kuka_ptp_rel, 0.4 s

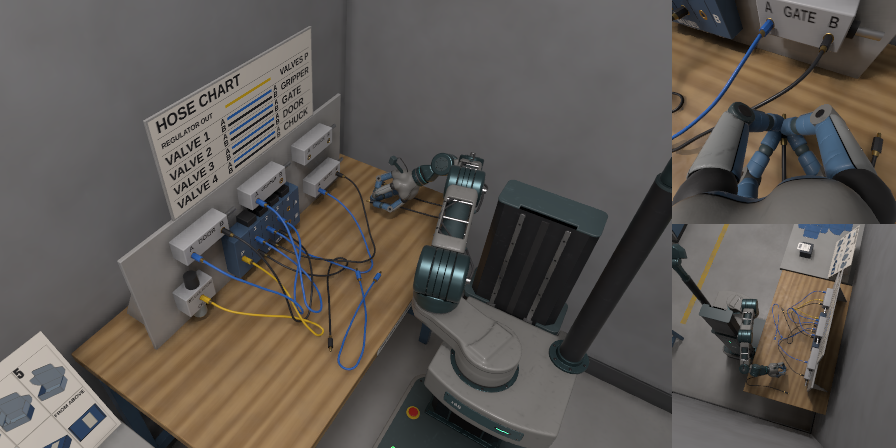R joints 107 60 69 55 -74 37 92, -349 -524 73, 31 -72 -62, -83 12 -55, 11, tips 0 -12 151, 5 0 148, 0 18 154, -18 0 154. Torso joints 581. Base. Camera 788 41 1146, -62 -39 -69, -54 84 1

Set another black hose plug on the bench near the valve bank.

PTP_REL {A1 8.46, A2 -10.87, A3 -12.60, A4 10.38, A5 -0.23, A6 4.93, A7 0.50}
GRIP(0.0)
